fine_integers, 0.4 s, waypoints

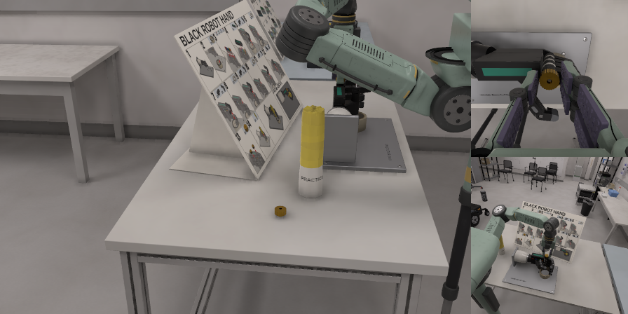R 457 -330 176, 0 0 -100, 0 -100 0, 30. Base. Camera 512 1155 609, 15 -89 -43, -99 -16 -2
45690,-32957,17561,-31406,-30,34,2991,0,0,0

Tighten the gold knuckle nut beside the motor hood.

45601,-32953,17569,-29039,-11965,20,0,-9,-8,-1
